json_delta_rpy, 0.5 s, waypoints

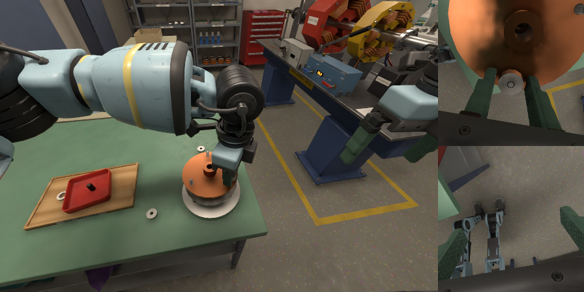R 376 -300 231, -1 0 -100, 0 -100 0, 110. L 422 -39 121, 0 0 -100, 91 -42 0, 35. Base. Camera 188 -3 451, 71 -2 -70, -3 -100 0

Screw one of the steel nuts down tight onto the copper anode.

{"left": {"position": {"x": -0.2, "y": 0.0, "z": -0.1}, "rotation": {"roll": 0.0, "pitch": 0.0, "yaw": -11.8}, "grip": 0.00}, "base": {"forward": -0.1, "left": 0.0, "turn_left": 0.0}}
